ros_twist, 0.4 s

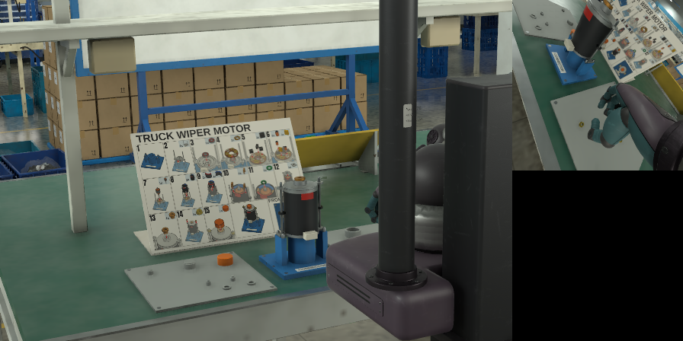R 502 -172 69, 2 1 -100, 80 59 2, 12, tips 18 28 107, 18 66 107, 6 43 74, -10 40 66, -21 39 59. Base. Camera -1074 771 662, 90 -36 -24, -38 -93 -3

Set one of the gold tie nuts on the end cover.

twist: {linear: {x: -0.004, y: -0.016, z: -0.092}, angular: {x: -0.01, y: 0.02, z: 0.05}}
gripper: {position: 0.012}
thumb: {thumb_x: 0.000, thumb_y: 0.000, thumb_z: 0.000}
index: {index_x: 0.000, index_y: 0.000, index_z: 0.000}
middle: {middle_x: 0.000, middle_y: 0.000, middle_z: 0.000}
ring: {ring_x: 0.000, ring_y: 0.000, ring_z: 0.000}
little: {little_x: 0.000, little_y: 0.000, little_z: 0.000}
cmd_vel: {linear: {x: 0.000, y: 0.000}, angular: {z: 0.000}}
